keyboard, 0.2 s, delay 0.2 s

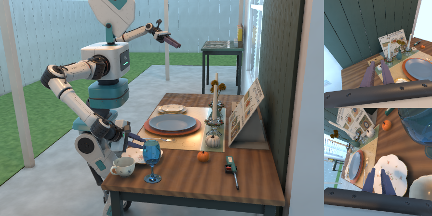R -105 592 1320, 56 55 62, -14 80 -58, 20. L 99 268 2184, 72 43 -55, -60 0 -80, 20. Base. Camera 679, -1 31 95, 100 3 0

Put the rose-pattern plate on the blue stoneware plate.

R> a38 f13 s16 i4 e8 j2
